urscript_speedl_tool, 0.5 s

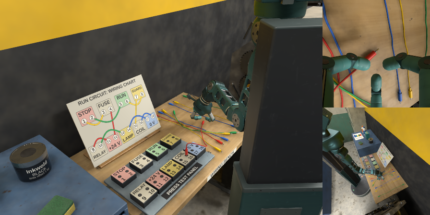R 202 709 1154, 15 87 48, 96 -25 15, 24, tips 0 -20 136, 18 10 136, -18 10 137. Base. Camera 757, -2 48 87, 100 4 0

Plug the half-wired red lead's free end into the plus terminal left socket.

speedl(in_tool([-0.017, -0.017, 0.079, 0.03, 0.02, -0.07]), a=5)
rq_move(213)
set_thumb([0.000, 0.000, 0.000])
set_index([0.000, 0.000, 0.000])
set_middle([0.000, 0.000, 0.000])
set_base([0.000, 0.000, 0.000])
